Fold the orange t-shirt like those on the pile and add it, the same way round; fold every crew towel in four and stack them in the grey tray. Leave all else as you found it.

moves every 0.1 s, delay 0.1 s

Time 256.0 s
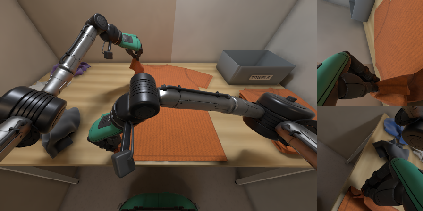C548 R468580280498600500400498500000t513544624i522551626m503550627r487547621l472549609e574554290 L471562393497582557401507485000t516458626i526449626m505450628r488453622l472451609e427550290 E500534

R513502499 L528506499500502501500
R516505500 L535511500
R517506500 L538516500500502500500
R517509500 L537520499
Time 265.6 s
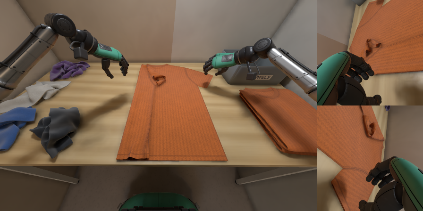C548 R574579382506585553402494521039t515520624i521574626m504575626r487575622l472576609e608549272 L454565354489598518414500449039t515480624i521425626m504426626r488425622l472423609e396550272 E500534

R505506519503501500500 L488500493
R504504515503500500500 L490499495499499499500
R503504512 L492500496
R501502508502501500500 L496500497499500500500
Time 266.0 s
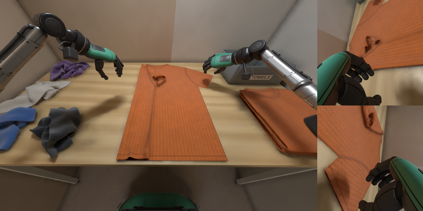C548 R576582390507582556403494521039t515520624i521574626m504575626r487575622l472576609e602549278 L450565351491598516415500448039t515480624i521425626m504426626r488425622l472423609e393550268 E500534

R501501505 L497500498499500500500
hold
hold
hold
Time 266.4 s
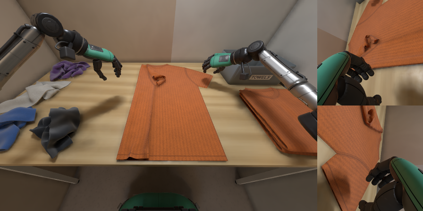C548 R576582392507582557403493522039t515520624i521574626m504575626r487575622l472576609e599549279 L449565351491598515415500448039t515480624i521425626m504426626r488425622l472423609e392549267 E500534

hold
B500499501
B502496511
B505491529
B507487545
B508485550
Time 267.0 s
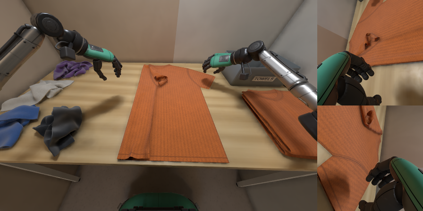C548 R577582392507582557403493522039t515520624i521574626m504575626r487575622l472576609e600549280 L449565351491598515415500448039t515480624i521425626m504426626r488425622l472423609e392550268 E500534

B508487545
B505491531
hold
hold
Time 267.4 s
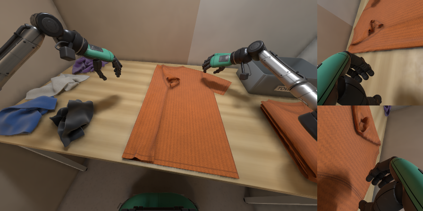C548 R576583392507582557403493522039t515520624i521574626m504575626r487575622l472576609e599549279 L449565351491598515415500448039t515480624i521425626m504426626r488425622l472423609e391549267 E500534

hold
R500500500
hold
hold
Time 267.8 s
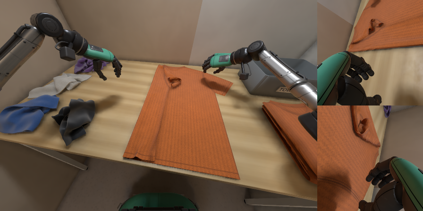C548 R577582392508582557403493522039t515520624i521574626m504575626r487575622l472576609e599549279 L449565351491598515415500448039t515480624i521425626m504426626r488425622l472423609e392549268 E500534

hold
hold
R495498498
R489496495500501500500
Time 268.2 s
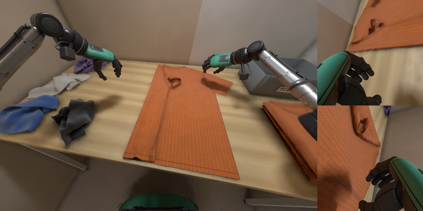C548 R577582392507582557403493522039t515520624i521574626m504575626r487575622l472576609e599549279 L449565351491598515415500448039t515480624i521425626m504426626r488425622l472423609e392549268 E500534

R478493491500503500500
R468491487500504500500
R459491485500504500500
R455492485500505500500
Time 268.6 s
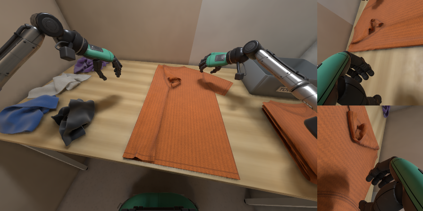C548 R568580389510582557404493526039t515520624i521574626m504575626r487575622l472576609e602550276 L449565351491598515415500448039t515480624i521425626m504426626r488425622l472423609e392549267 E500534

R452494488500505500500
R452494490500505500500e495496505
R452496492500505500500e490496510
R453497495500505500500e486498512
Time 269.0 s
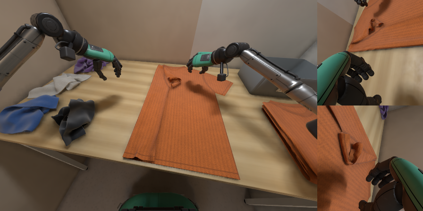C548 R550578384514582556406494533039t515520624i521574626m504575626r487575622l472576609e603550277 L449565351491598515415500448039t515480624i521425626m504426626r488425622l472423609e392549268 E500534

R453501498500504501500
R454501501500504501500
R459506502
R465510503
